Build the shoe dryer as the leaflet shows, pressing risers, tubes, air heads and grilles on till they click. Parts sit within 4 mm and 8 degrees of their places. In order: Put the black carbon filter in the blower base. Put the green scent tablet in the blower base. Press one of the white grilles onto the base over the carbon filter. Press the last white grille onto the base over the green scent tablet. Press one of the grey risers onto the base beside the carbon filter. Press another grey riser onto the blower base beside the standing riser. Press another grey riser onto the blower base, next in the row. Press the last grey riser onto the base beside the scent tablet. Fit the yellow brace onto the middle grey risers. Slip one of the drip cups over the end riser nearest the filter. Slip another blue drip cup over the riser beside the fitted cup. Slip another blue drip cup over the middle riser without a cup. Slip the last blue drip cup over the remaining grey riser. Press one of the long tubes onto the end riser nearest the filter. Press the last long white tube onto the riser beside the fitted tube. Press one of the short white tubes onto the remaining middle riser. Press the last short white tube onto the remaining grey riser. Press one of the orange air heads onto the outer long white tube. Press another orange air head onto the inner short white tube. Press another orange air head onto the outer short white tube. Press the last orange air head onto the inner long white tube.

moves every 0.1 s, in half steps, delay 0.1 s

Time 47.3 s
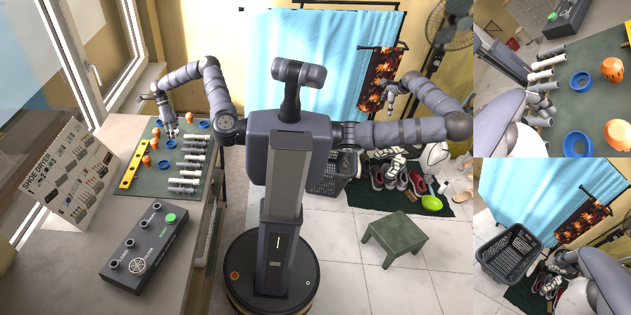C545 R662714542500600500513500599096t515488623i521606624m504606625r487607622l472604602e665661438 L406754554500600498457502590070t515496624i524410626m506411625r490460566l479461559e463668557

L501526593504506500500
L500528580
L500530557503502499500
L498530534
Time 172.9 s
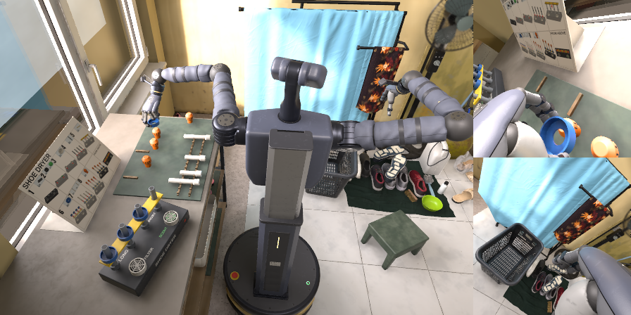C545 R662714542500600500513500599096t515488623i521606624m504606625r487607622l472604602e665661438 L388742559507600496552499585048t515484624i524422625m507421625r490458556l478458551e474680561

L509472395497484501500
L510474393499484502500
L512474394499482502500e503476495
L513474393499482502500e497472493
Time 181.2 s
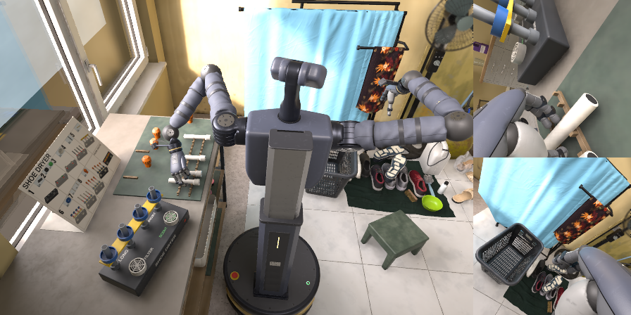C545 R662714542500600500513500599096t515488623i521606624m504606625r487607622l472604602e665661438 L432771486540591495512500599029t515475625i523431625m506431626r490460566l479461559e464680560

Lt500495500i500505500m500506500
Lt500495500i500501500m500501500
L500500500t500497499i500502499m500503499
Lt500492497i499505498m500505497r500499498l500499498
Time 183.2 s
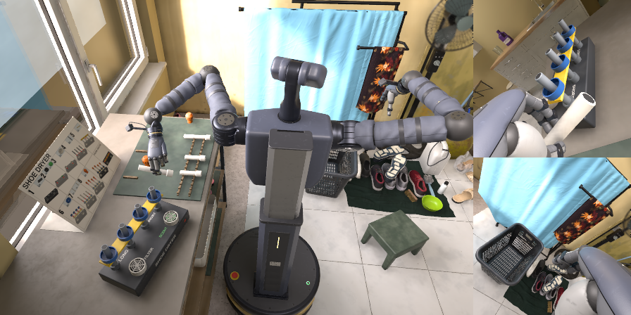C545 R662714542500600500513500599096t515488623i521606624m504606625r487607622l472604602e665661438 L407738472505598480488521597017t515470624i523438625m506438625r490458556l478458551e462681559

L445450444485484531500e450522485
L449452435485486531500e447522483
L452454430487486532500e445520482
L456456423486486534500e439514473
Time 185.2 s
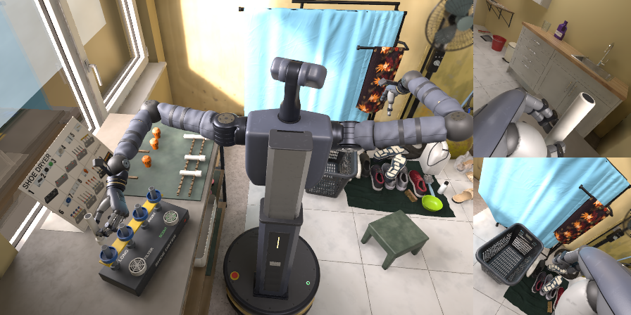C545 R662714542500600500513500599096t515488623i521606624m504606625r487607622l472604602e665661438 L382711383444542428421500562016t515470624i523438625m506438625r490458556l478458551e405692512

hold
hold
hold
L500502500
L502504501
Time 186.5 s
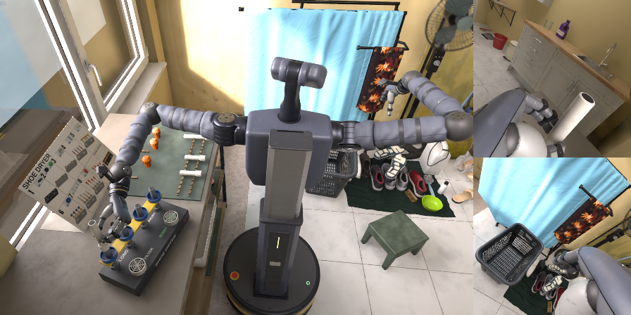C545 R662714542500600500513500599096t515488623i521606624m504606625r487607622l472604602e665661438 L383717382445541427421500561016t515470624i523438625m506438625r490458556l478458551e405694510

hold
hold
hold
L500502500t501477492i499512496m500512495r500500501l501501501
L500506500t504462482i497519493m499519491
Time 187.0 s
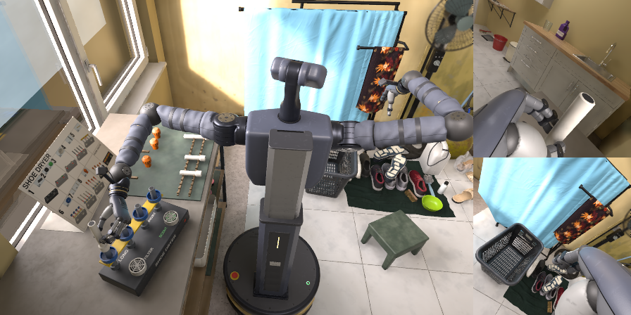C545 R662714542500600500513500599096t515488623i521606624m504606625r487607622l472604602e665661438 L382718382445541427421501561016t515470624i523438625m506438625r490458556l478458551e405695510

L500510500t505456475i496523490m498523488
L501512498t506456475m498522488r500499499
L500512500t506456475i499524490m498523488l500500499
L499512502i502525489
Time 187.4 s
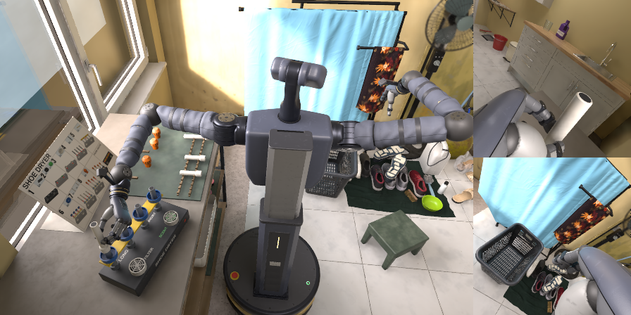C545 R662714542500600500513500599096t515488623i521606624m504606625r487607622l472604602e665661438 L383720382445541427421501561015t514468624i518439625m507439625r490458557l479459552e405695510

L499514502
L497518501503500499500
L497522501
L497524501
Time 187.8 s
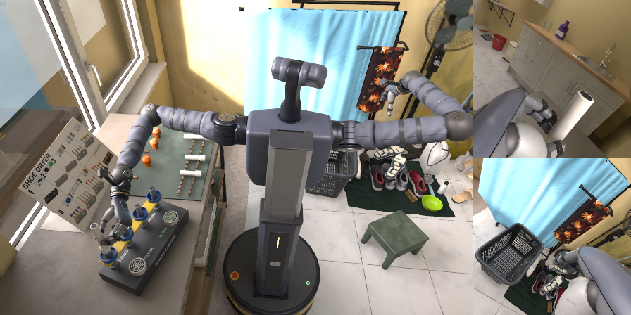C545 R662714543500600500513500599096t515488623i521606624m504606625r487607622l472604602e665661438 L383721382445541427421502561014t516468624i522439625m505439625r490457556l478459551e405696510

L497528501
L497532501
L497536501t504456474i497524489
L499540502
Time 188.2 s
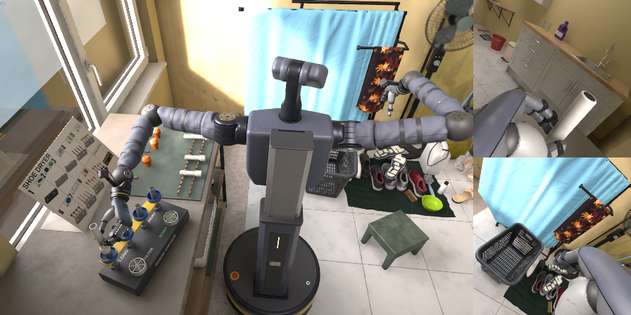C545 R662714543500600500513500599096t515488623i521606624m504606625r487607622l472604602e665661438 L382722382444539427421502561014t518468624i523439625m506439625r490457556l478459551e405697510

L500544500
L500548500
L498550499
R493494496 L493506496501500498500
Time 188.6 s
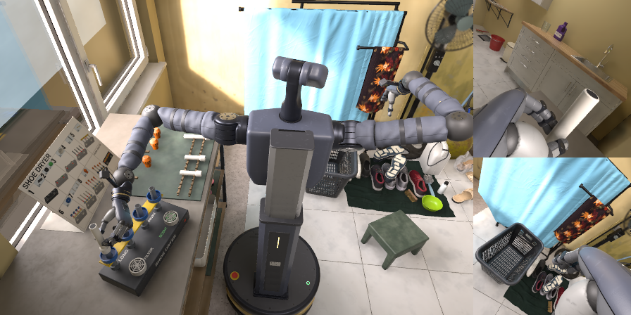C545 R663715543500600500513500599096t515488623i521606624m504606625r487607622l472604602e665661438 L383723382444539427421503562014t521468624i520438625m506440624r490457556l478459551e405698510

L493502496
hold
hold
hold
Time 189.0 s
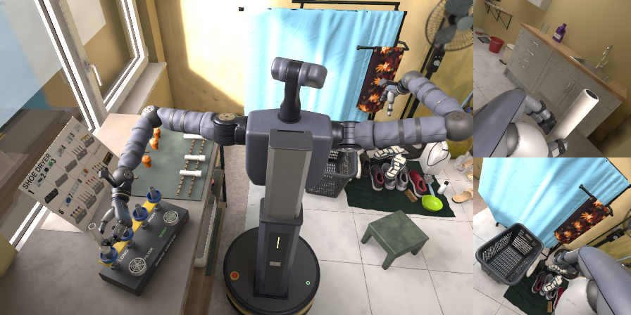C545 R662714543500600500513500599096t515488623i521606624m504606625r487607622l472604602e665661438 L382722382444539427421504562014t520468624i519438625m505440624r490457556l478459551e405698510

hold
Lt501462481i501521491m500518491
L496506495t500485495i501508498m500507497
Lt500501500i500499500m500499500
L495504497t500502500i499498500m500498500
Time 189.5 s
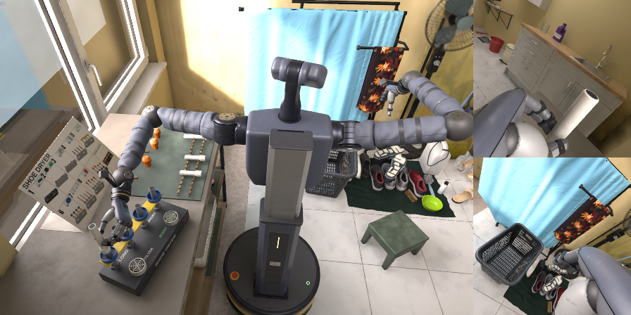C545 R662714543500600500513500599096t515488623i521606624m504606625r487607622l472604602e665661438 L382722382444539427421504562015t520469624i519438625m505440624r490457556l478459551e405698510

Lt500502500i499497500m500497500
L498502499t500503500i499496500m500496501
L510490514t497507500i501492500m500492501r500501502l501502502
L525478535t496506500i503494500m501493501r500502506l501502505
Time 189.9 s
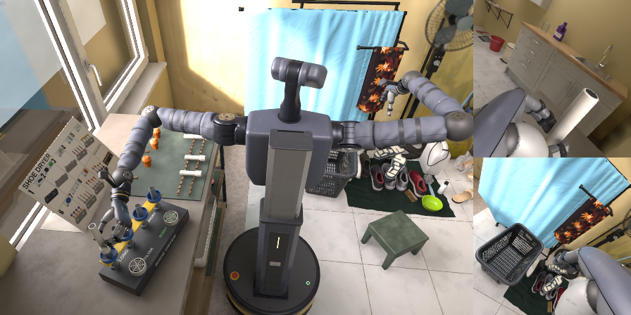C545 R662714542500600500513500599096t515488623i521606624m504606625r487607622l472604602e665661438 L382723382444539427421503562021t521472624i518435625m505436624r490457556l478459551e405698510

L533472563503500495500r500501505l500501504
L533472582505500489500t497502500i503499500r500501503l500501503e541486578
L525482596509500482500i503500500r500500502l500500502e553498585
L515494601511500474500e560510585
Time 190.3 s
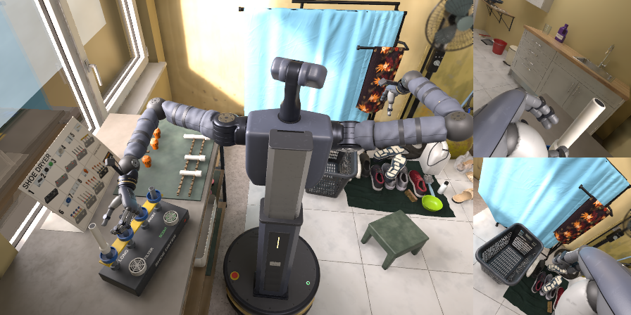C545 R662714542500600500513500599096t515488623i521606624m504606625r487607622l472604602e665661438 L388717394446543428422505562033t517478624i521429625m506429625r490459561l478461555e411695522

L506502603514500471500t499500500r500500502l500500502e563516577
L506506603515500469500r500500502e561514564
L506510603513500468500l500500502e563510558
L506514603516500467500r500500502e561504553
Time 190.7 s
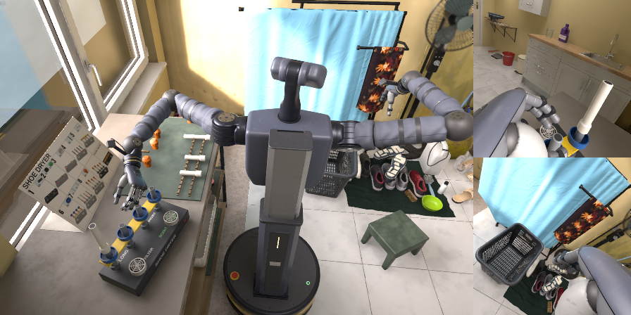C545 R662714542500600500513500599096t515488623i521606624m504606625r487607622l472604602e665661438 L391718419458562434424516564034t515478624i524429625m506429625r490459564l478461558e427698542

L506516603516500467500e559494546
L508520600517500468500l501500501e554490538
L514522598517502468500r500501501e555482537
L517524598519502469500e554478534
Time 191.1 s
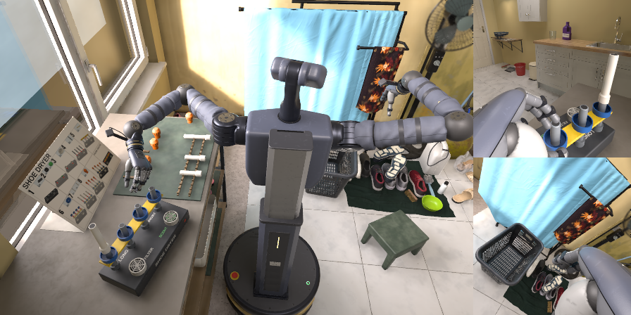C545 R662714542500600500513500599096t515488623i521606624m504606625r487607622l472604602e665661438 L394722441474577442430525566034t515478624i524429625m506429625r490459565l479461559e440695551

L519528597519502469500e551484527
L521530595519502469500e546500521
L523534595521502471500e544498520
Re500500500 L527536592522502472500e542486517
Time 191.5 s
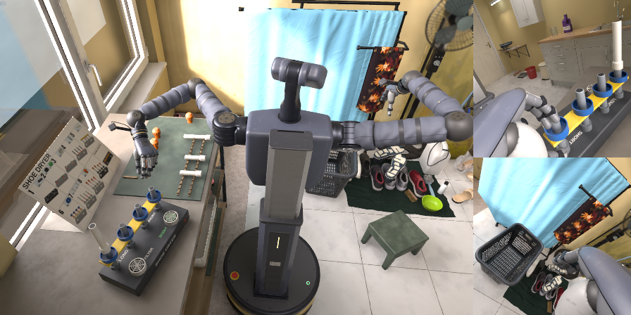C545 R662714542500600500513500599096t515488623i521606624m504606625r487607622l472604602e665661438 L398728460489587453436530571034t515478624i524429625m506429625r490460566l479461560e448694555

R500500500 L530534592522504472500e536478513
L530534592520506472500e538470512
L531536590520506472500e534472510
L531532590521508473500e531474507
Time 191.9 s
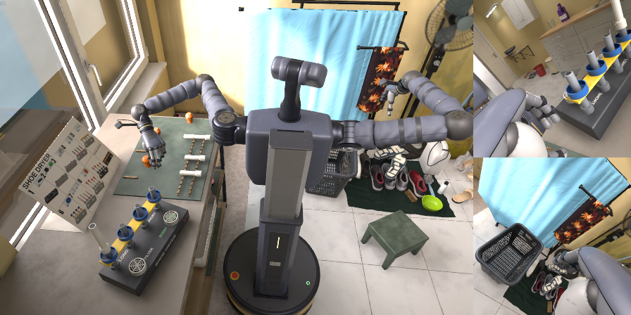C545 R662714542500600500513500599096t515488623i521606624m504606625r487607622l472604602e665661438 L406737483508595469446531578034t515478624i524429625m506429625r490460566l479461560e459689559

L533530591520510475500e533476507
L535530591519512477500e535474505
L537528592519514477500e537474504
L539524593519514477500e531478503
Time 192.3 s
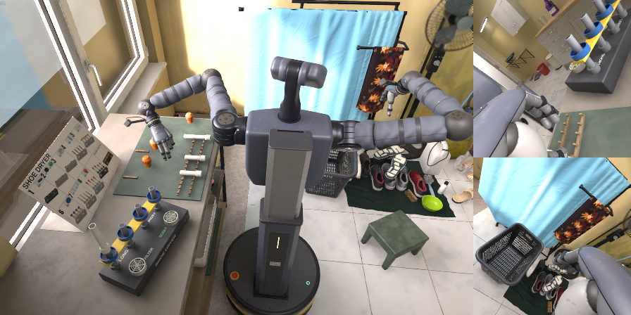C545 R662714542500600500513500599096t515488623i521606624m504606625r487607622l472604602e665661438 L413743501522595480456528585034t515478624i524429625m506429625r490460566l479461560e465685560

L539524593517516477500e534476502
L537524592517520480500e529470499
L539522593517522480500e527472498
L542518592517522480500e526484500
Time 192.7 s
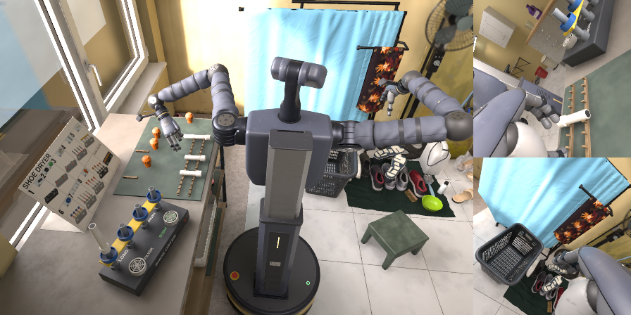C545 R662714542500600500513500599096t515488623i521606624m504606625r487607622l472604602e665661438 L423749524537592488475522594034t515478624i524429625m506429625r490460566l479461560e474678561

L542518592517524480500e526488500
L540520594517524480500e522492499
L540524594519524481500e516500501
L541528589518522483500e511506502
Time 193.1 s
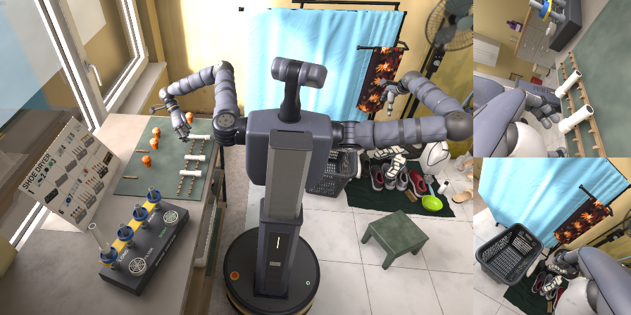C545 R662714542500600500513500599096t515488623i521606624m504606625r487607622l472604602e665661438 L432752542548588491493514599034t515478624i524429625m506429625r490460566l479461560e478677561

L537532580515520483500e503512502
L530536568513518487500e498518503
L519536545508512491500
L512532526506506494500
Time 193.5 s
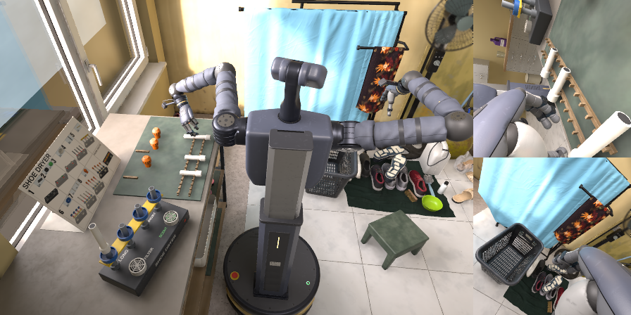C545 R662714542500600500513500599096t515488623i521606624m504606625r487607622l472604602e665661438 L441760561557582492511502599034t515478624i524429625m506429625r490460566l479461560e479681561

L504520512
hold
hold
hold
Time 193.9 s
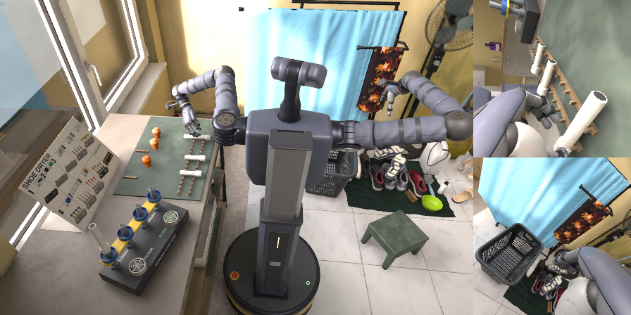C545 R662714542500600500513500599096t515488623i521606624m504606625r487607622l472604602e665661438 L442763564558581492512500599034t515478624i524429625m506429625r490460566l479461560e479683562

L498510499
L496520500
L496526500
L498528499
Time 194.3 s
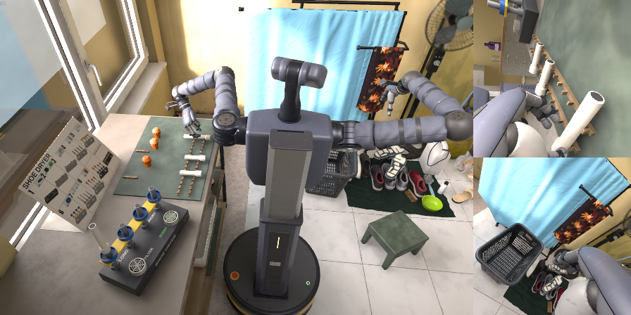C545 R662714542500600500513500599096t515488623i521606624m504606625r487607622l472604602e665661438 L441766564558581493512500599034t515478624i524429625m506429625r490460566l479461560e478685562

L500524500500498500500
L500518500t500497500i500504500m500504500
L500510500t500489500i500510500m500510500
L500504500t500496500i500501500m500502500
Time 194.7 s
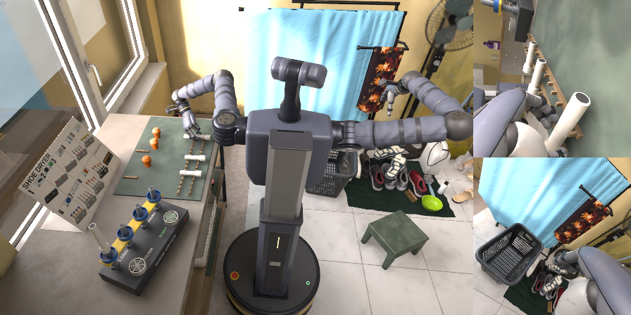C545 R662714542500600500513500599096t515488623i521606624m504606625r487607622l472604602e665661438 L441770564558581493511500599033t515477624i524430625m506430625r490460566l479461560e477688562

Li500502500m500502500
Lt500497500i500504500m500504500
Lt500497500i500505500m500505500
Lt500496500i500505500
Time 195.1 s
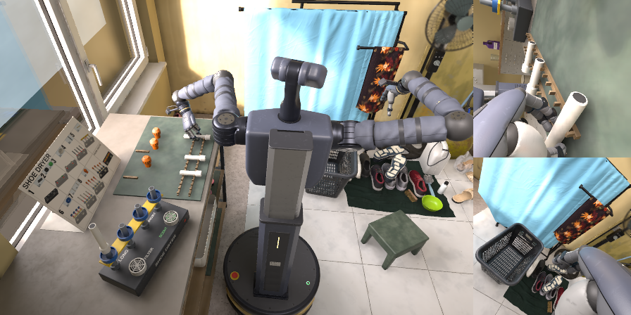C545 R662714542500600500513500599096t515488623i521606624m504606625r487607622l472604602e665661438 L441771564558581493511500599022t515472624i524435625m506435626r490460566l479461560e477689562

Lt500498499i500501499m500502499
Lt501493498i499504499m500504498r500500498l500500499
Lt501487496i499506498m500506497r500500497l500500497
Lt501486496i499507498m500507497
L500496500r500500497l501500497e496492500
L498476499r500500497l501499498e501478498
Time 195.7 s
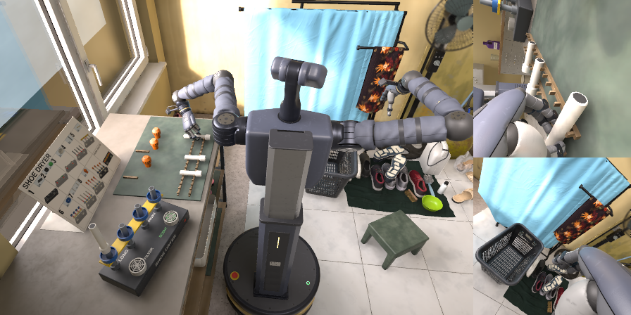C545 R662714542500600500513500599096t515488623i521606624m504606625r487607622l472604602e665661438 L441771564558581493511500599016t515470624i524438625m506438625r490460563l479461557e477688562

L497452493l501499498e507462497
L487436471497492505500r500500497l500500498
L475432446494482510500
L464444426492476514500r500500497l500500498e497460493
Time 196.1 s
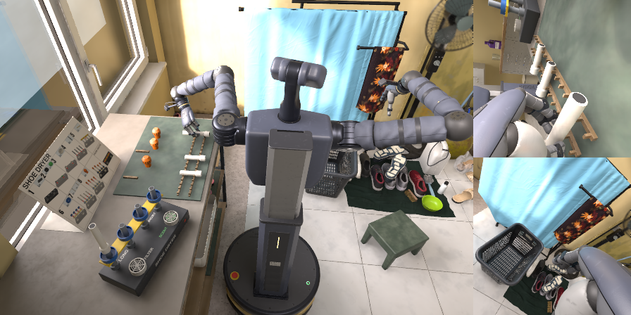C545 R662714543500600500513500599096t515488623i521606624m504606625r487607622l472604602e665661438 L440762561557582494509501600016t515470624i524438625m507438625r491460560l479460555e478681561

L457458414489474517500e492472495
L455466410488474519500e490484496
L457468410489478521500r499499499l500499499e490486496
L462466410489480521500e490488496
